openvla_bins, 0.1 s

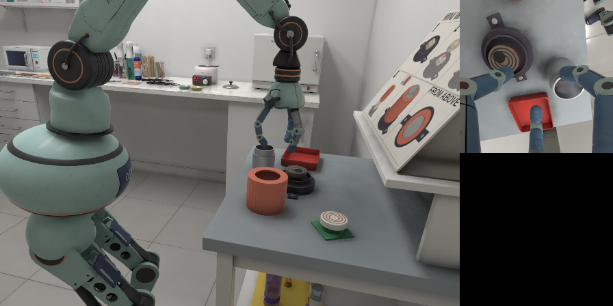R 128 -29 801, -3 93 36, -47 -33 82, 67, tips 0 -41 147, 36 20 146, -36 20 147. Base. Camera 356, 3 -93 -36

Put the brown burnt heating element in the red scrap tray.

135 133 120 128 128 128 118 128 128 127 128 128 128 128 128 128 128 128 128
